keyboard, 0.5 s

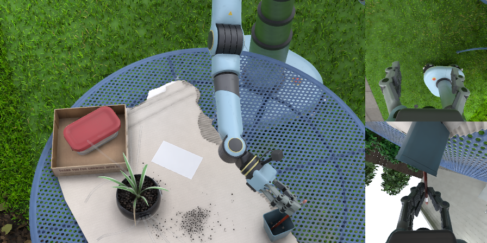R 282 1355 554, 72 25 -65, 52 43 74, 7. L 739 1494 1041, 0 100 0, -93 0 -36, 104. Camera 2207, -1 85 52, 100 1 0

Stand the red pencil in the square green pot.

R> a1 z33
